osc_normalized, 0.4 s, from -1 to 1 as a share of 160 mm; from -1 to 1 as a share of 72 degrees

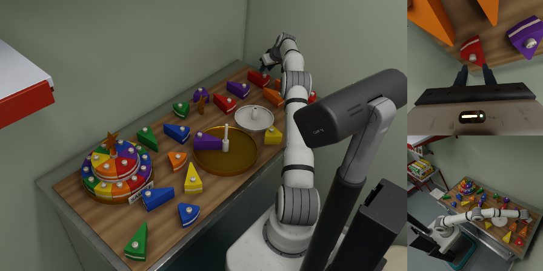R 622 -619 1010, 48 -18 -86, 36 93 1, 35. Base. Camera -180 646 1941, 51 -53 -68, -72 -69 0

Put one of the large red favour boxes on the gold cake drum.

[0.005, -0.024, -0.005, 0.001, 0.001, -0.013, 0.37, 0.000, 0.000, 0.000]
